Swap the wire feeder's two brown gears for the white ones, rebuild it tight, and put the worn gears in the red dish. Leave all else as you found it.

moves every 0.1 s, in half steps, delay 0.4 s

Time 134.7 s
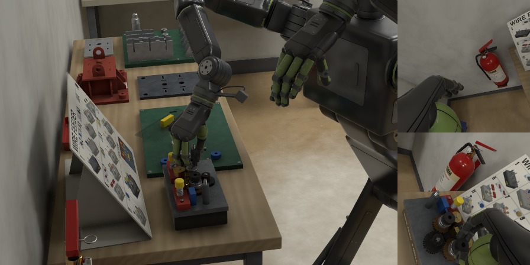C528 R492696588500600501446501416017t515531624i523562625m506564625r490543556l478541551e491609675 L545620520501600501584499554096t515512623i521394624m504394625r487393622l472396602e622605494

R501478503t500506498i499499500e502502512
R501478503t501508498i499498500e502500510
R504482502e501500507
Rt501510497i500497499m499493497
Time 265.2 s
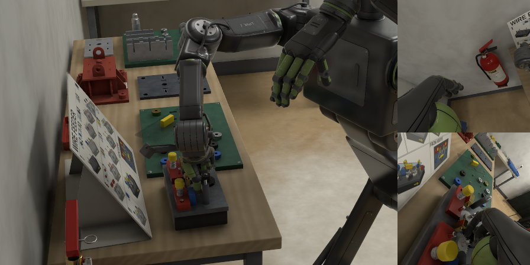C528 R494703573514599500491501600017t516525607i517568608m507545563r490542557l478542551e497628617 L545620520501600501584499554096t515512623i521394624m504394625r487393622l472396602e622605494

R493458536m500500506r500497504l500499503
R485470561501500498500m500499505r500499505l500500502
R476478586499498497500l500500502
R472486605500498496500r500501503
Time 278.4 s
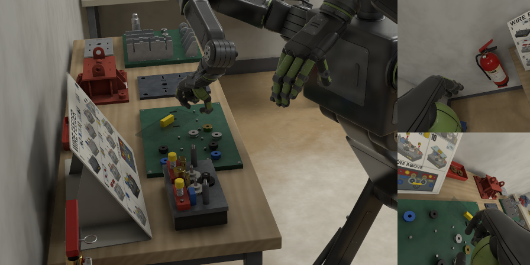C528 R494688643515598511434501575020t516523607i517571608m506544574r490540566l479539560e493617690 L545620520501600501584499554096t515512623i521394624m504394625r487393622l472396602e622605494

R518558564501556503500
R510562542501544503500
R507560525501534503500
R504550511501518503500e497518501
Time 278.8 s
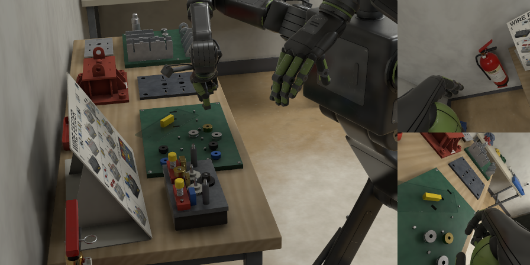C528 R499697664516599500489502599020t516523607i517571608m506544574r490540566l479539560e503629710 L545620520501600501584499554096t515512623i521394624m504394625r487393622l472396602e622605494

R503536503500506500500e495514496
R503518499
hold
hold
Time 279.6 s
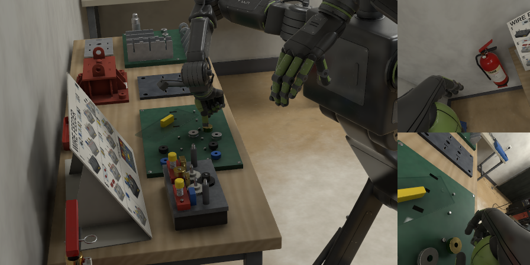C528 R500713670515599496515501599020t516523607i517571608m506544574r490540566l479539560e505635713 L545620520501600501584499554096t515512623i521394624m504394625r487393622l472396602e622605494

R503520499
R503520499501500503500
R502518501e493510497
R502516501e497510497
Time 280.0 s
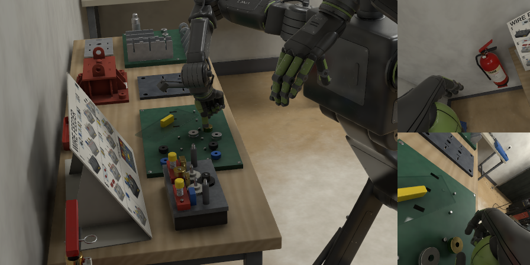C528 R500715670515599496515501599020t516523607i517571608m506544574r490540566l479539560e504635712 L545620520501600501584499554096t515512623i521394624m504394625r487393622l472396602e622605494

R502508501e498506499
Re498502499
hold
hold
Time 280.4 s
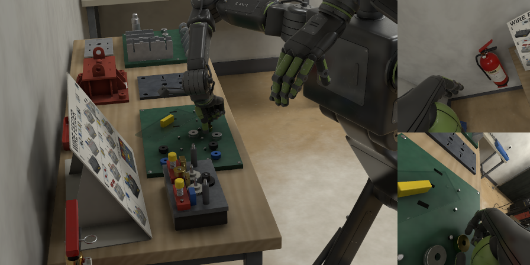C528 R500719670514599497515501599020t516523607i517571608m506544574r490540566l479539560e503637710 L545620520501600501584499554096t515512623i521394624m504394625r487393622l472396602e622605494

hold
hold
R504500500
hold
R503498499
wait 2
Rt501505500i500495500
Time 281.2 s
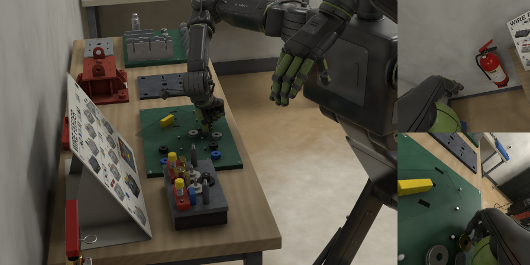C528 R501720670514599497515501599020t516523607i517571608m506544574r490540566l479539560e503637710 L545620520501600501584499554096t515512623i521394624m504394625r487393622l472396602e622605494

hold
Ri501495500
Rt500499500i500499500
Rt500500499i501498499l500500499
Rt500502498i501496498m500500497r500500497l500500498
R502496501t500505498i501494498l501500497
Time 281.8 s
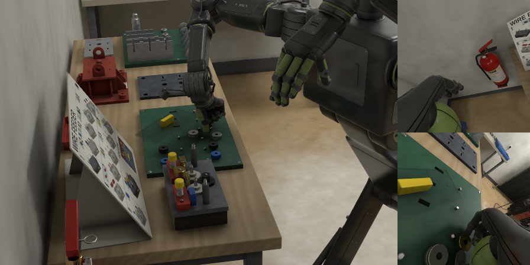C528 R500720670514599497515501599015t517526607i517568608m506544574r490540566l479539560e503637710 L545620520501600501584499554096t515512623i521394624m504394625r487393622l472396602e622605494

R502482501m500500497r500500497l501501497
R502464501t500506498i500494498m500500497r500500497
R502442501500498500500t501506498i501494498m500500497r500500497l501501498
R503426497500492500500t501506498m500500497r500500497l500500498
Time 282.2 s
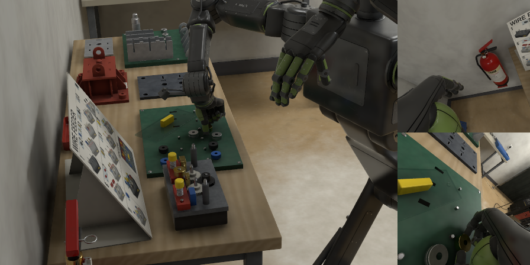C528 R500720670514599497515501599014t517526606i518566607m506544573r490540564l478539558e503637710 L545620520501600501584499554096t515512623i521394624m504394625r487393622l472396602e622605494

R500422485500486500500i501493498m500500497r500500497l500500498
R497424471501482498500
R492430442501476498500m500500497r500501498l500501498
R490438417500470500500e445456422
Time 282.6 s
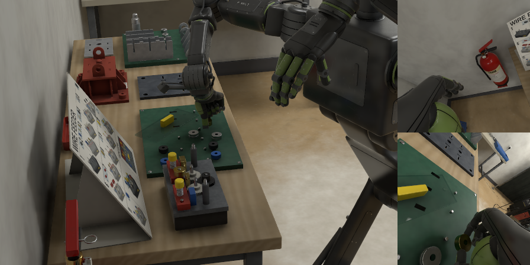C528 R500711670514599497514501599013t517527606i518566608m506544569r490540561l479540555e506636714 L545620520501600501584499554096t515512623i521394624m504394625r487393622l472396602e622605494

R486450391500462500500i501493497m500500497r499501498l500501498e435436389
R484458375500458500500e441420365
R484468371500454500500e457424357
R485474369500452500500m500501499r500502499l500501499e474434358
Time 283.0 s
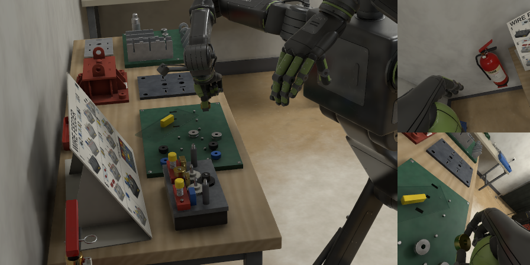C528 R499696661515599499498501600013t518527606i517566608m507544565r490541558l479540553e499630705 L545620520501600501584499554096t515512623i521394624m504394625r487393622l472396602e622605494

R484480367500450500500e486452361
R482484366497450501500e503456368
R482490366497450501500e510470376
R481492368499450502500e514486388
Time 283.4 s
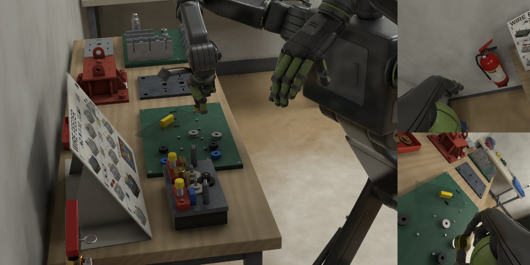C528 R495688636514599505467500594013t518527607i517566608m507544563r490541556l478541551e489614675 L545620520501600501584499554096t515512623i521394624m504394625r487393622l472396602e622605494

R482496370498454499500e516504398
R481498374497458501500
R483502388497466501500
R486508407497472501500
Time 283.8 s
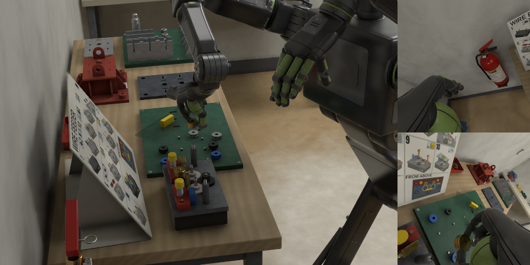C528 R491685607511599510435500576014t518527607i517566608m506545562r490543556l478542551e491607648 L545620520501600501584499554096t515512623i521394624m504394625r487393622l472396602e622605494

R488518432497478501500
R491528455497484501500e504532467
R494542480497490501500e495538481
R496550498499492502500
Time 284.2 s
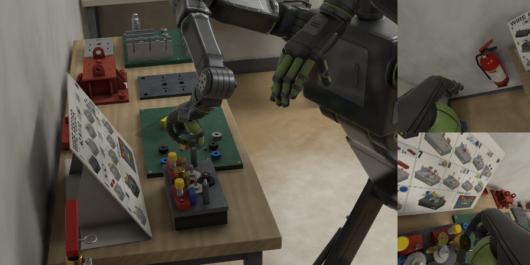C528 R488686581509599513416500555014t518527607i517566608m506545562r490543556l478542551e495610630 L545620520501600501584499554096t515512623i521394624m504394625r487393622l472396602e622605494

R498544504
R501532503
R501516503
hold
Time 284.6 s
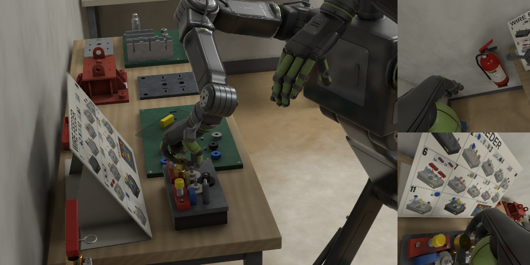C528 R486693572507599513411500545014t518527607i517566608m506545562r490543556l478542551e495617624 L545620520501600501584499554096t515512623i521394624m504394625r487393622l472396602e622605494

hold
hold
hold
hold
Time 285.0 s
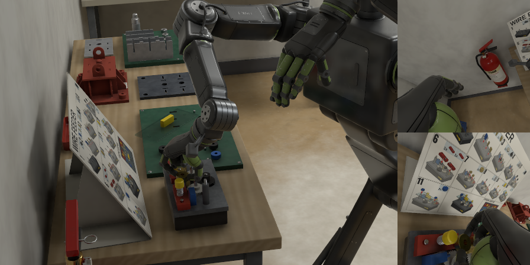C528 R486700572506599513410500544014t518527607i517566608m506545562r490543556l478542551e495620623 L545620520501600501584499554096t515512623i521394624m504394625r487393622l472396602e622605494

R498498506
hold
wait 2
R503498503
R504502506498500499500
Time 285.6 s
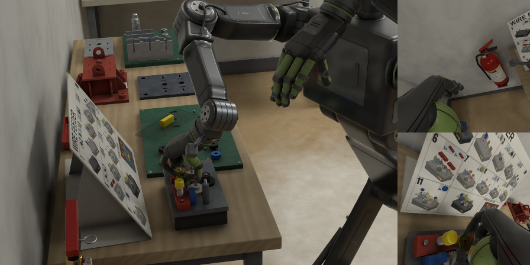C528 R486700572506599513410500544014t518527607i517566608m506545562r490543556l478542551e494620624 L545620520501600501584499554096t515512623i521394624m504394625r487393622l472396602e622605494

R502508505
R500514504
R499518502
R499518502
R501512503
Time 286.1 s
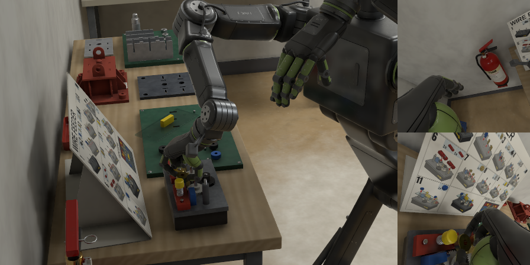C528 R486701573507599512410501544014t518527607i517566608m506545562r490543556l478542551e494620624 L545620520501600501584499554096t515512623i521394624m504394625r487393622l472396602e622605494

R501506503
hold
hold
hold
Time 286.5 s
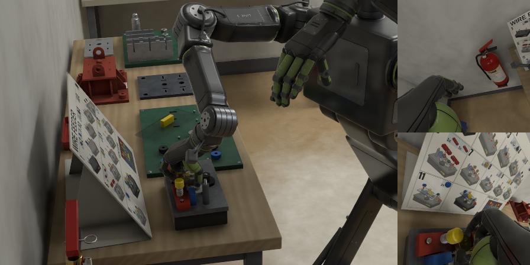C528 R486704573507599513410501544014t518527607i517566608m506545562r490543556l478542551e494623623 L545620520501600501584499554096t515512623i521394624m504394625r487393622l472396602e622605494

Rt499504499i501494498
Rt500501499i500498499
Rt500499500i500501500
R501500503t500496500i499503500
Rt500495501i500504500
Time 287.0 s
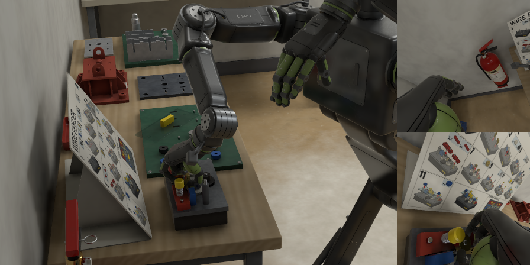C528 R486705573507599512410501544014t517527607i517566608m506545562r490543556l478542551e494623623 L545620520501600501584499554096t515512623i521394624m504394625r487393622l472396602e622605494

Rt500496500
hold
hold
R501494503t501499500
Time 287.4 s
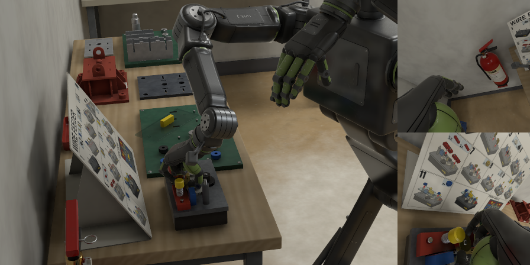C528 R486705573507599512410501544018t516524606i517569608m506545562r490543556l478542551e494623623 L545620520501600501584499554096t515512623i521394624m504394625r487393622l472396602e622605494

R501480503
R501460503t501500500m500499502r500499501l500499501
R501442503500502500500t500501500m500499506r500499502
R500434504500506500500i500500499m500498507r500498506l501498505
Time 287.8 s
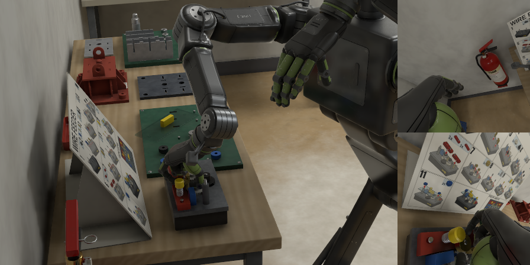C528 R486705573507599512410501544021t517522606i517571608m506545562r490543556l478542551e494623623 L545620520501600501584499554096t515512623i521394624m504394625r487393622l472396602e622605494

R500440504500508500500m500499507r500499504l501499503
R500450509500508500500m500500506r500497504l501499506
R502464525500508500500r500498503
R502476545500510500500r500499503l500499504
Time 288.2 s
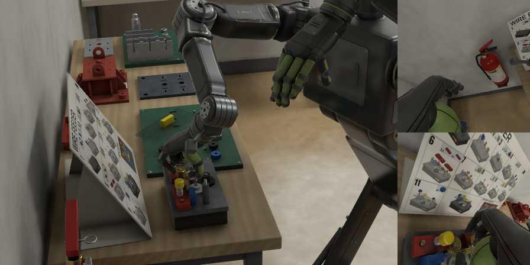C528 R486694573507599512411501545020t517522606i517571608m507543568r490542558l478541552e494617625 L545620520501600501584499554096t515512623i521394624m504394625r487393622l472396602e622605494

R503486569501514498500m500500501r500500502l500500502
R503490589501520498500r500500502l500500501
R506496607500524500500r500501501
R507498619500528500500r500501501
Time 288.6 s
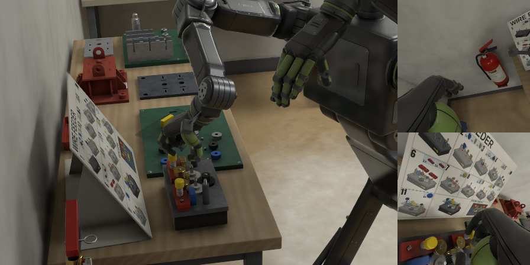C528 R486686577507599512414500551019t517523606i517571607m506543573r490539563l479539558e494612630 L545620519501600501584499554096t515512623i521394624m504394625r487393622l472396602e622605494

R507502625500532500500r500501501e488494597
R507504629501536498500e494498604
R506508631501536498500e498506610
R506512631501536498500
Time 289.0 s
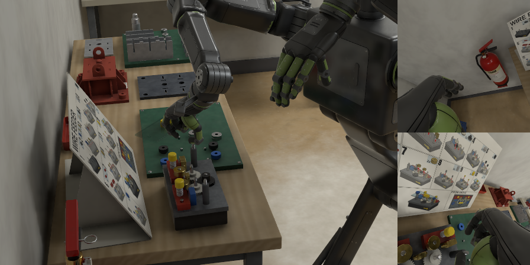C528 R487685598510599510424501565019t517523606i517571607m506543574r490540565l478539559e490610647 L545620520501600501584499554096t515512623i521394624m504394625r487393622l472396602e622605494

R506518631502534501500
R508526628502534501500
R507534619501532498500
R505542609501528498500
